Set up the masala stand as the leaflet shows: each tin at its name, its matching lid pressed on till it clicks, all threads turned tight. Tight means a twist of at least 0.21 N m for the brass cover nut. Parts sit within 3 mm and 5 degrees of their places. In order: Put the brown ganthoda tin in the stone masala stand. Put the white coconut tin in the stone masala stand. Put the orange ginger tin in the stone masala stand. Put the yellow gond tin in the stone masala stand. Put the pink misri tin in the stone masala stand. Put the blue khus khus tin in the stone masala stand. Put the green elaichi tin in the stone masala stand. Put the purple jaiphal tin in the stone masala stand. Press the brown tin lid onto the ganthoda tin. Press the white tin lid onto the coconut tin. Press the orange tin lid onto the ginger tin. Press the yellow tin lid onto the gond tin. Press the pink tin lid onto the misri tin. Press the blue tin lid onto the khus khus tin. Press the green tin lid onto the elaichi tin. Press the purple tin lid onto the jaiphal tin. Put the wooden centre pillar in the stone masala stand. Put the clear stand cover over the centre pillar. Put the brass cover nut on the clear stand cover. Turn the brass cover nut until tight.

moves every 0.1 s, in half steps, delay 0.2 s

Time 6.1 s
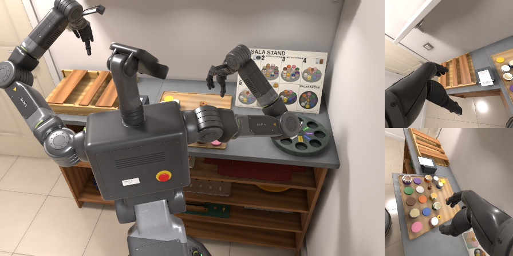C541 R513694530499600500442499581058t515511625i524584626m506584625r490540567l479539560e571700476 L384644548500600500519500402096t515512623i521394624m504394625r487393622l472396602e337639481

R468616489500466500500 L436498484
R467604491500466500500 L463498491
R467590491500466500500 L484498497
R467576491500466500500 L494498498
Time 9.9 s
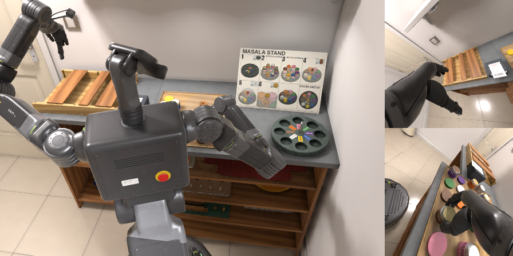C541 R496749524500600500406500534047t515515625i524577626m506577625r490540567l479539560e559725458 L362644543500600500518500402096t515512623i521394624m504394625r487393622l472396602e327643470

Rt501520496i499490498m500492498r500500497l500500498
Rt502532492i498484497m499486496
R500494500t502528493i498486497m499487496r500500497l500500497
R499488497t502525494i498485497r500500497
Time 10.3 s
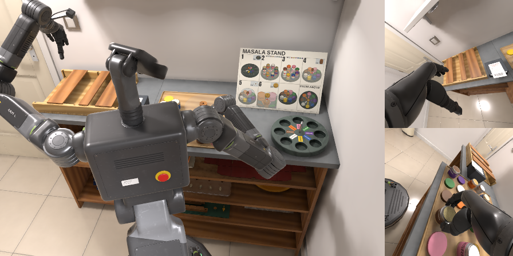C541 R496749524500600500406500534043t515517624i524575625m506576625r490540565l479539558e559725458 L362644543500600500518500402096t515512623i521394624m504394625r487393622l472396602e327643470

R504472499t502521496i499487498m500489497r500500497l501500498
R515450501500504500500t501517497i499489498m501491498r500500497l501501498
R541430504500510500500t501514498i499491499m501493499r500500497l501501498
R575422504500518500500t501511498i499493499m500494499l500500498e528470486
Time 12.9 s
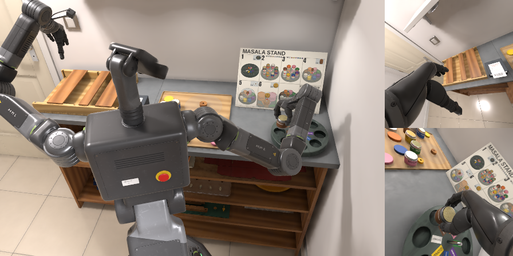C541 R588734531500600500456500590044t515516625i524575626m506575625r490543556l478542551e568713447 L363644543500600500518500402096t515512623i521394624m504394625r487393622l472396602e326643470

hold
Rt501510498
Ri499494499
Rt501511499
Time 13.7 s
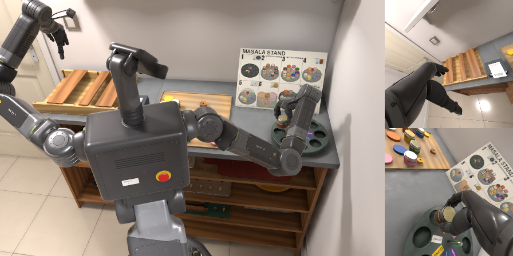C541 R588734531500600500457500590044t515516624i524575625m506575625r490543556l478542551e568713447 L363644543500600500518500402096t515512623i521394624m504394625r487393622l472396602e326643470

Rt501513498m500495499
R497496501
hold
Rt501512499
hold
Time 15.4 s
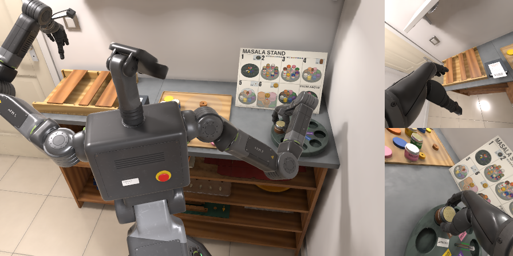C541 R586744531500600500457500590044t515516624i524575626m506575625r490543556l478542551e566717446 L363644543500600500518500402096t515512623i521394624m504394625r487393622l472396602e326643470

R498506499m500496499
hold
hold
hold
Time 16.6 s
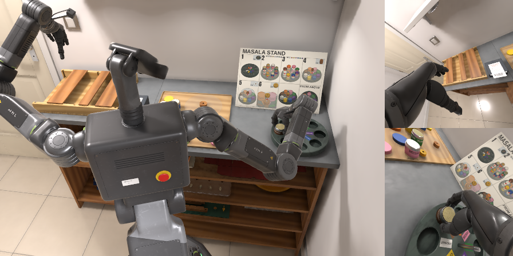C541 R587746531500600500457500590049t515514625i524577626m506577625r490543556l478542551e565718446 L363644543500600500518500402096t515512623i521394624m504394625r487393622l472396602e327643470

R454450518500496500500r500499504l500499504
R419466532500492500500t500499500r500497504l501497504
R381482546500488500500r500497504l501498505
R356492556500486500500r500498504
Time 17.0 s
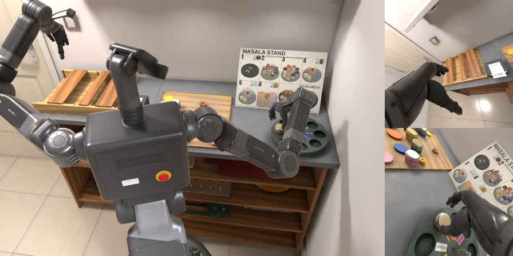C541 R581738533500600500456500590059t515509625i524584626m506583625r490542560l478541554e566716447 L363644543500600500518500402096t515512623i521394624m504394625r487393622l472396602e327643470

R341496562500486500500t500501500r500500502l500500502
R337498562501486503500r500500502l500500502
R334498564501486503500
R334498564502486501500r500500502
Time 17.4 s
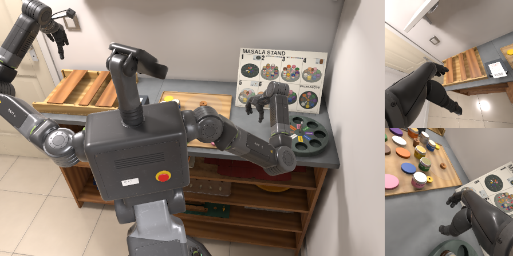C541 R551737545501600500447501585059t515510625i524584626m506584625r490539564l478539559e565717455 L362644543500600500518500402096t515512623i521394624m504394625r487393622l472396602e327643470

R334498564502484501500r500501501
R334498564502484501500r500501501e453514606
R336498564501486503500e431524609
R334498564501486503500e413528612
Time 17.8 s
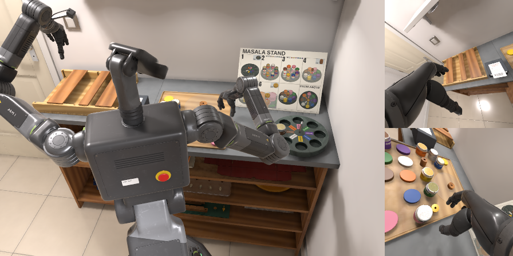C541 R520737557501600500439501579059t515510625i524584626m506584625r490540566l478539560e561718473 L362644543500600500518500402096t515512623i521394624m504394625r487393622l472396602e327643470

R335496562502486501500e400522607
R335496562502486501500e388516603
R337496562502486501500
R337498562502484501500
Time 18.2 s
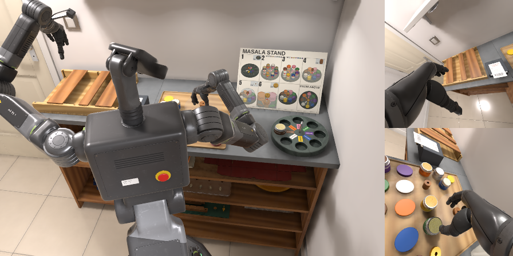C541 R493737568501600500433501574059t515510625i524584626m506584625r490540566l478539560e548721489 L362644543500600500518500402096t515512623i521394624m504394625r487393622l472396602e327644471

R349500558502486501500
R362502552502488501500
R391510541502490501500
R418514529502492501500
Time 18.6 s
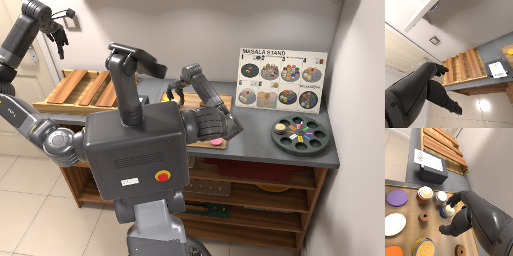C541 R463737579500600500426501567059t515510625i524584626m506584625r490540566l478539560e526721506 L362644543500600500518500402096t515512623i521394624m504394625r487393622l472396602e327643470

R452514517
R476508509
hold
R500500500
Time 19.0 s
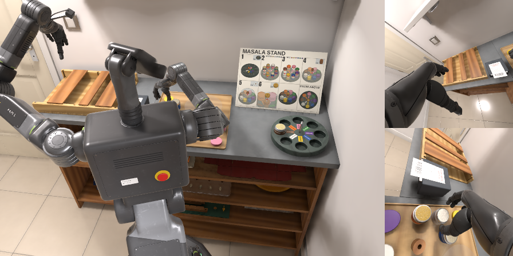C541 R448740585501600500423501564059t515510625i524584626m506584625r490540566l478539560e511718512 L362644543500600500518500402096t515512623i521394624m504394625r487393622l472396602e326643470

hold
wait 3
R503498497
hold
hold
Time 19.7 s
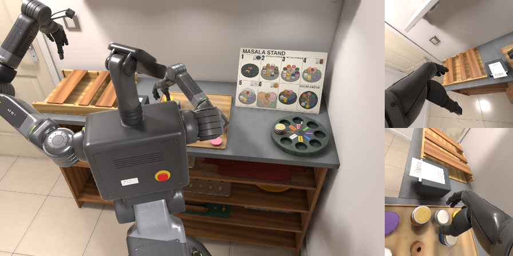C541 R448740585500600500423500564059t515510625i524584626m506584625r490540566l478539560e511718512 L362644543500600500518500402096t515512623i521394624m504394625r487393622l472396602e326643470

hold
R503504499
R504514499
R504530499
R503542499
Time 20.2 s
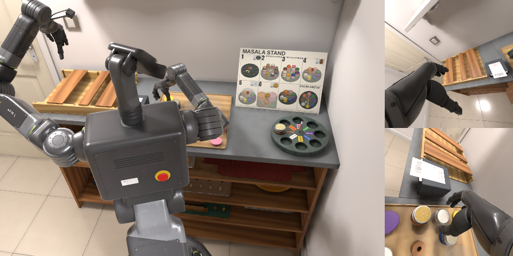C541 R448741585500600500423500564059t515510625i524584626m506584625r490540566l478539560e511718512 L362644543500600500518500402096t515512623i521394624m504394625r487393622l472396602e326643470

R501538498
R501526498
R501512498
hold
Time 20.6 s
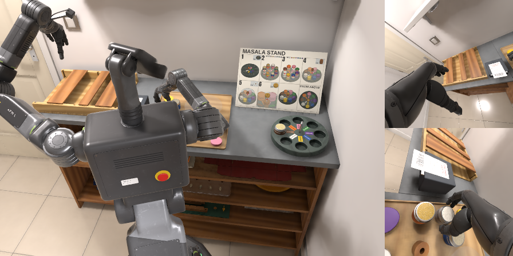C541 R448748585500600500423500564059t515510625i524584626m506584625r490540566l478539560e511720510 L362644543500600500518500402096t515512623i521394624m504394625r487393622l472396602e326643470

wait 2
Rt500502500i500498500m500497500
Rt500507500i500492500m500495500
Rt500509500i500495500m500495500
Rt500504500i500495500m500495500
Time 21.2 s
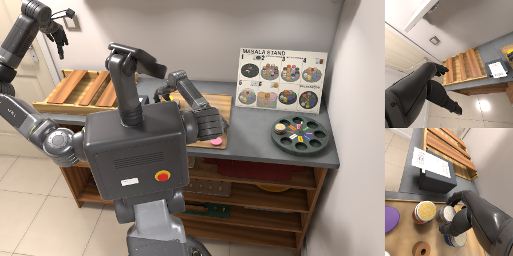C541 R448749585500600500423500564057t515511625i524583626m506582625r490540566l478539560e511721510 L362644543500600500518500402096t515512623i521394624m504394625r487393622l472396602e326643470

Rt500504500i500496500m500495500
Rt501511498i499493499m500494499r500500499l500500499
Rt502525494i499488498m500490497r500500497l501500497
Rt502531491i498486497m500487495
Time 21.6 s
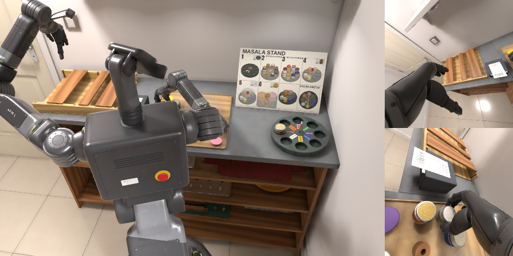C541 R448749585500600500423500564045t515517625i524576626m506577626r490540566l478539560e511721510 L362644543500600500518500402096t515512623i521394624m504394625r487393622l472396602e326643470

R503496499t501524494i499488498m500489497r500500497l501501497
R503490499t501522495i499487498m500488497r500500497l501500497
R501480498t501518496i499489498m500490498r500500497l500500498
R501458498t501515497i499491498m500491498r500500497l500500498
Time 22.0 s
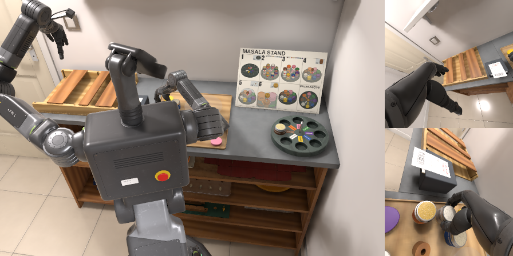C541 R448749585500600500423500564043t515519624i524576625m506577625r490540562l479540556e511721510 L362644543500600500518500402096t515512623i521394624m504394625r487393622l472396602e326643470

R503436497t501512498i499493499m500493499r500500497l500500498
R513422494500498500500t501510499m500494499l500501498
R526422486i499495500m500495499r500501498l500501498
R558444471500498500500t501510499l500501498
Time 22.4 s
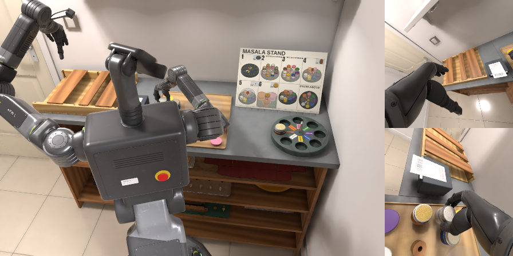C541 R449741585500600500423500564043t515518624i525576625m507577625r491540559l479540553e511719511 L362644543500600500518500402096t515512623i521394624m504394625r487393622l472396602e326643470

R590466455500498500500
R622486440500496500500t500509499i499495499r499501499l500501499
R640494430499494502500m500496499
R651498425497494501500r499502499
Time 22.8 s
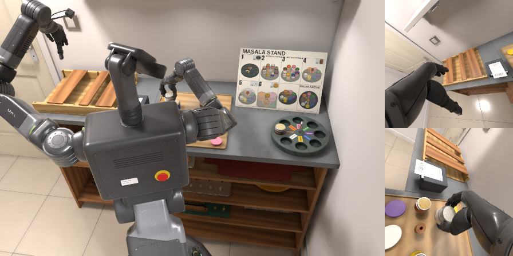C541 R460731579500600501422500563044t515517625i524576626m507576625r491541557l478541551e519717511 L362644543500600500518500402096t515512623i521394624m504394625r487393622l472396602e326643470

R651500423498494499500e615502412
R649500424498494499500t501511498e608494406
R651500423498494499500m500495499e605486398
R651500423498494499500e598476394
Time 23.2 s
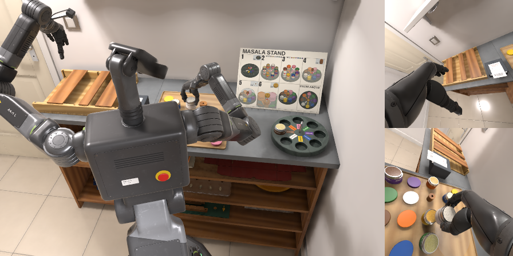C541 R492731564500600501420499559044t515517625i524576625m507576625r490543556l478542551e547719492 L362644543500600500518500402096t515512623i521394624m504394625r487393622l472396602e326643470

R649498424t501512498i499494499e584474391
R649498424498494499500t501513498i499493499m500494498e567476392
R651498423498494499500e548484398
R651498423498494499500e530492407
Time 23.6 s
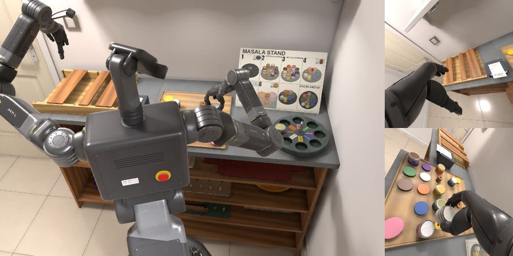C541 R520731549500600501418499557044t515517624i524576625m507576625r490543556l478542551e563715472 L362644543500600500518500402096t515512623i521394624m504394625r487393622l472396602e327643470

R651500425498496499500t501514498e519498420
R651500425498494499500
R651500425499494497500m499493499
R651498423499494497500e522470442
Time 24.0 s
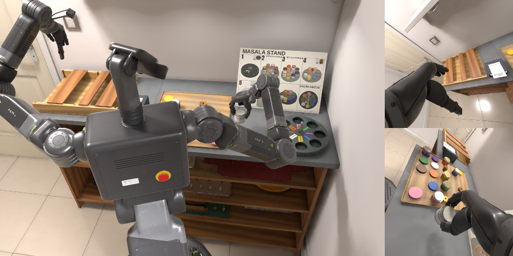C541 R548731536499600501416499554043t515518624i524576625m507576625r490543556l478542551e567715456 L362644543500600500518500402096t515512623i521394624m504394625r487393622l472396602e327644470

R647500424498496499500e530452443
R634502430498496499500t501513498m500494498e533442452
R618506439498496499500e529442464
R595510452499496497500t501512498e521456476
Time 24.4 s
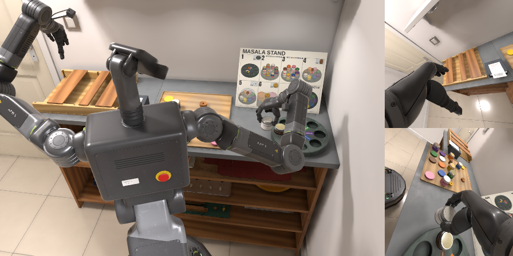C541 R573731523499600501414499551043t515518624i524576625m506576625r490543556l478542551e570710448 L363644543500600500518500402096t515512623i521394624m504394625r487393622l472396602e327643471

R569512466e513474487
R541512480
R520506490t500514498
hold
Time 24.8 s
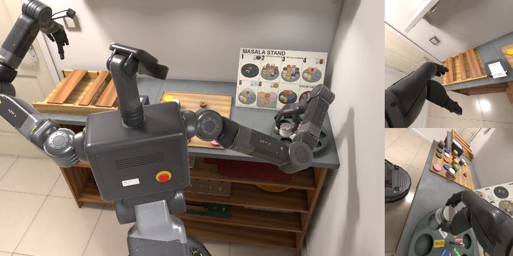C541 R590733515500600501413499549043t515517624i524576625m506576625r490543556l478542551e575702442 L363644542500600500518500402096t515512623i521394624m504394625r487393622l472396602e327644470

R501500498
hold
hold
hold
hold
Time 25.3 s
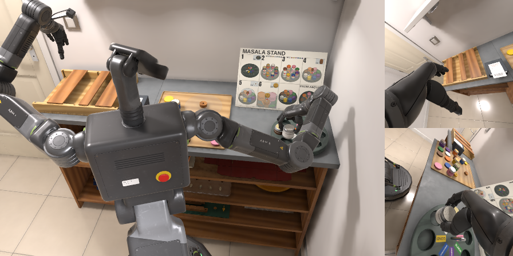C541 R591734514500600500413500549043t515518624i524576625m506576625r490543556l478542551e575702442 L363644543500600500518500402096t515512623i521394624m504394625r487393622l472396602e327644470

R496498501t500512498
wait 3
R497498501
hold
hold
R497502501
R497510501497500501500
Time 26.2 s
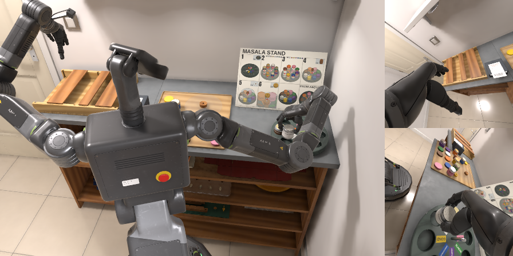C541 R591734514500600500413500549043t515517624i524576625m506576625r490543556l478542551e575702442 L363644543500600500518500402096t515512623i521394624m504394625r487393622l472396602e327644470

R497524501
R497532501
R497532501
R497528501
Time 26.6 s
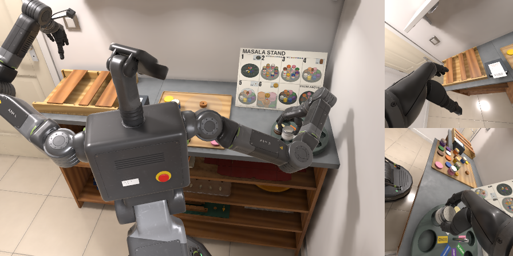C541 R591737514500600499413500549043t515517624i524576625m506576625r490543556l478542551e575702443 L363644543500600500518500402096t515512623i521394624m504394625r487393622l472396602e327644470

R497524501
R497522501
R498520499
R498518499
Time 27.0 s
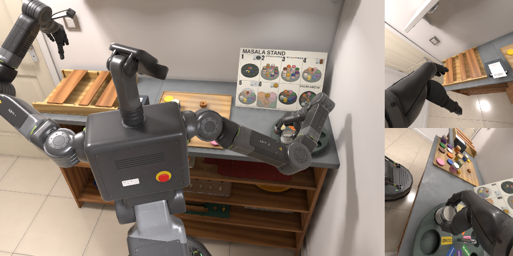C541 R591743515499600499413500549043t515517624i524576625m506576625r490543556l478542551e574704443 L363644543500600500518500402096t515512623i521394624m504394625r487393622l472396602e327644470

R498512499
hold
R498500499
hold
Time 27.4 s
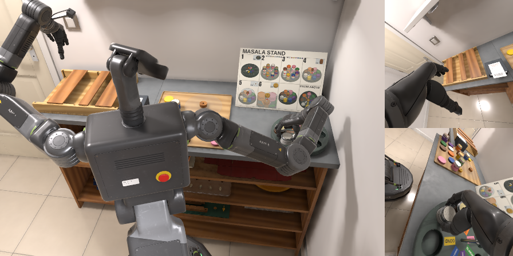C541 R591747514499600499413500549043t515517624i524576625m506576625r490543556l478542551e573706443 L363644543500600500518500402096t515512623i521394624m504394625r487393622l472396602e327644470

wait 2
R497500501t501507499i499497499m500497499
Rt501500500i500499500m500499500
Rt500499500i500501500m500501500
Rt500499500i500502500m500502500
R498490499t499498500i500502500m500503500
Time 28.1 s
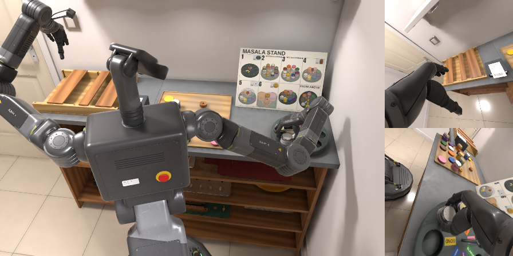C541 R591747514500600499413500549046t515516624i524576625m506577625r490543556l478542551e573706443 L363644543500600500518500402096t515512623i521394624m504394625r487393622l472396602e327644470

R497480501t500498500i500503500m500503500
R493462502t500494500i500506500m500505500r500499502l501498502
R485450506t500495500r500498506l501497503
R459452514499502502500t500497500r500500505l500498505
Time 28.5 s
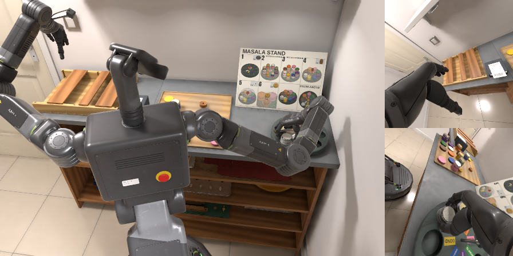C541 R591746514500600499413500549050t515514624i524579625m506580625r490543556l478542551e573706443 L363644543500600500518500402096t515512623i521394624m504394625r487393622l472396602e327644470

R430464527499504502500r500499503e496504492
R391480541500508500500r500500502e490516492
R364492551500510500500r500500502l501500502e488520498
R347498557500510500500r500500502e489520509
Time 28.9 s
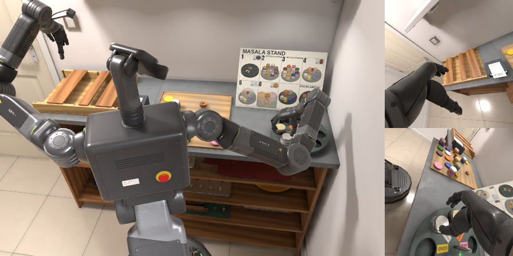C541 R582738518499600499414500551059t515510624i524584625m506583625r490541562l478539556e573706442 L363644542500600500518500402096t515512623i521394624m504394625r487393622l472396602e327644470

R342498560502510501500r500500502l501500502e495514521
R341498562502510501500r500500502l500500502
R339498561502512501500
R339496561502512501500r500499501
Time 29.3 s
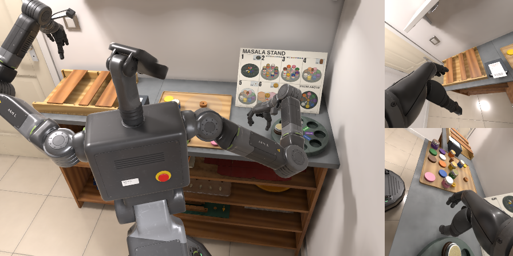C541 R554737528500600499417501556059t515510624i524584625m506583625r490541564l479539558e572708445 L362644543500600500518500402096t515512623i521394624m504394625r487393622l472396602e327644471

R339498561502512501500
R347498557502510501500e497484594
R354498556502510501500e478504602
R356498556504510501500m501500500e450538608
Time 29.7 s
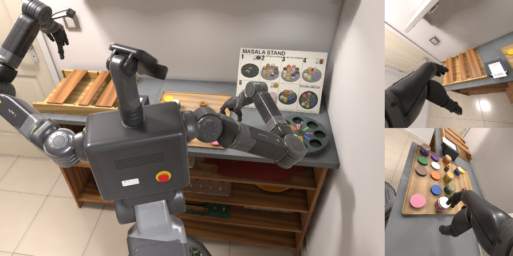C541 R523737540501600499422501562059t515510624i524584625m506583625r490540566l478539559e573704461 L363644543500600500518500402096t515512623i521394624m504394625r487393622l472396602e327643471

R353498558503510503500e422562611
R346498559503510503500e395574614
R342496560502510501500
R340498559503512499500
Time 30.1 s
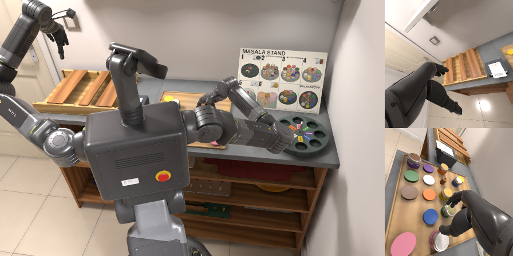C541 R500738549500600499425501567059t515510624i524584625m506583625r490540566l478539559e565710476 L362644543500600500518500402096t515512623i521394624m504394625r487393622l472396602e327644471

R340496559503512499500
R350498556503510499500
R364502551502510501500
R386508541502508501500
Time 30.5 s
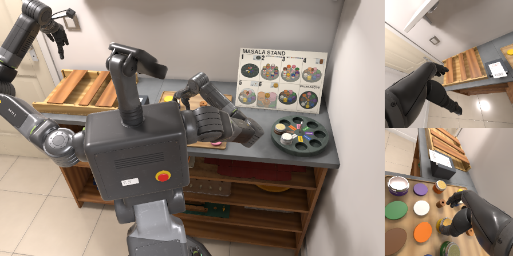C541 R470737560500600499430500572059t515510624i524584625m507583625r490540566l478539559e541720497 L362644543500600500518500402096t515512623i521394624m504394625r487393622l472396602e327643471

R415512532502506501500
R446514522503504499500
R471510511
R490504503
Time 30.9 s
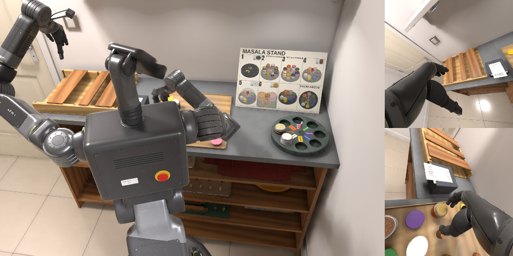C541 R447739568500600500434500575059t515510624i524584625m507583625r490540566l478539559e521722507 L362644543500600500518500402096t515512623i521394624m504394625r487393622l472396602e327643470

R500500500
hold
hold
hold
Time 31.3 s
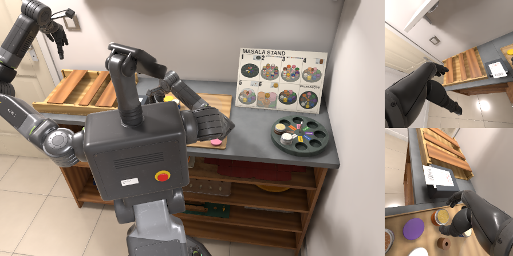C541 R443740570500600501435500576059t515510624i524584625m507583625r490540566l478539559e517722508 L362644543500600500518500402096t515512623i521394624m504394625r487393622l472396602e327643470

hold
R503498499
R505498498
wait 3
R503504499
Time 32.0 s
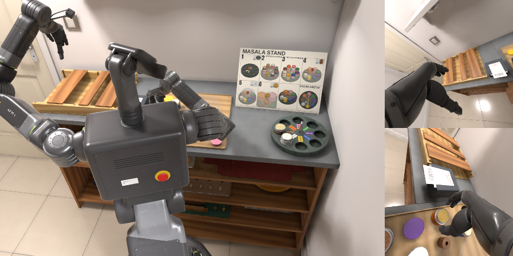C541 R444740570500600501435500576059t515510624i524584625m507583625r490540566l478539559e517722508 L362644543500600500518500402096t515512623i521394624m504394625r487393622l472396602e327644470

R502512501
R503530499
R501542498
R501540498
R501526498
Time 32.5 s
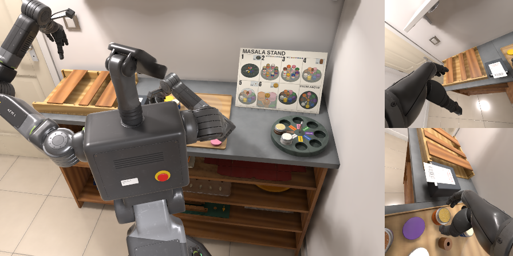C541 R444745570500600500435500576059t515510624i524584625m507583625r490540566l478539559e517724506 L362644543500600500518500402096t515512623i521394624m504394625r487393622l472396602e327643470

R503510499
hold
hold
hold
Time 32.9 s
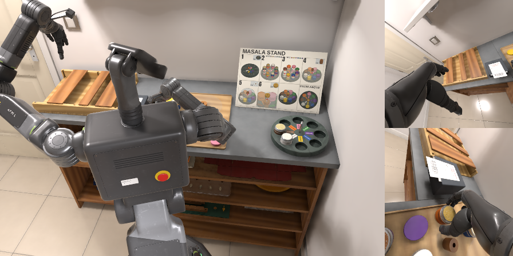C541 R444749570500600501435500576059t515510624i524584625m507583625r490540566l478539559e518725505 L362644543500600500518500402096t515512623i521394624m504394625r487393622l472396602e327644470

Rt500505500i500495500m500495500
hold
Rt500505500i500495500m500495500
Rt500504500i500495500m500495500
Rt500504500i500495500
Rt500499500m499500500
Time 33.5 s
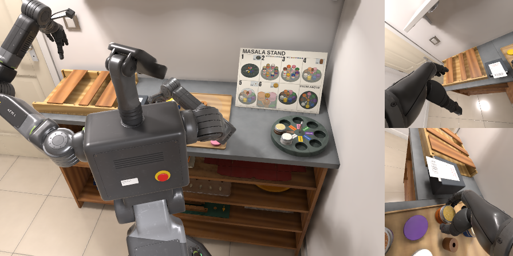C541 R444749570500600501435500576048t515515625i524578625m507578625r490540566l478539559e518725505 L362644543500600500518500402096t515512623i521394624m504394625r487393622l472396602e327643470

Rt501513498i499495499m499495499r500500499l501500499
Rt502527494i499489498m499489497r500500497l501500497
R501494498t503533491i498486497m500486495
R501486498t502526493i499487497m500488496r500500497l501500497
R510466497t502524495i499486498m500487497r500500497
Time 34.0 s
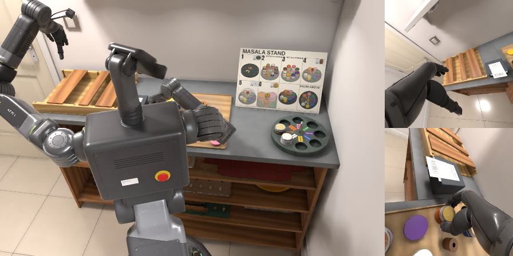C541 R444749570500600501435500576043t515518624i524576625m506576625r490540564l479539557e518725505 L362644543500600500518500402096t515512623i521394624m504394625r487393622l472396602e327644470

R525440496500504500500t502520496i499488498m500489498l501501498
R558422490500508500500t501517497i499490499m500491498r500500497l500500498
R597418483499512502500t501513498i499493499m500493498l500500498
R635436477500514500500t501510499i499494499m500495499r500501497l500500498
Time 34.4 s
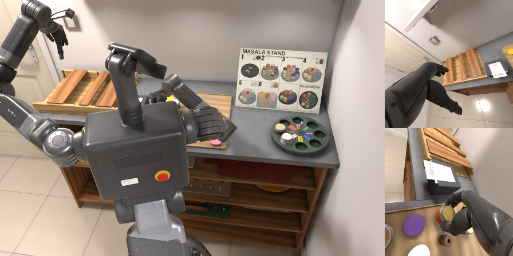C541 R448740569500600501437500577043t515517624i524575625m506575625r490540560l479540554e521722507 L362644543500600500518500402096t515512623i521394624m504394625r487393622l472396602e327643470

R660462472500516500500t501508499i499495499m500496499l500501498
R670484472498518499500t501508499i499496499
R675494469498520499500r500502499l500501500
R675496469498520499500t501511499i499495500m500495499l500501500
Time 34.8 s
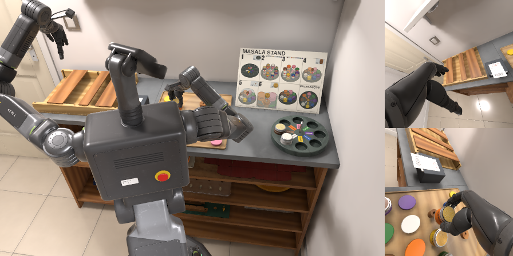C541 R476731565500600501445499583044t515516624i524575625m506575625r490541557l479540552e541719498 L362644543500600500518500402096t515512623i521394624m504394625r487393622l472396602e327644470

R674498469498520499500t501513498i499494499l500501499e612458397
R671498470500520500500t501514498i499493499m500494499r499501499e598452394
R671498470500520500500t500513498e581452393
R673498471501520498500e563460397
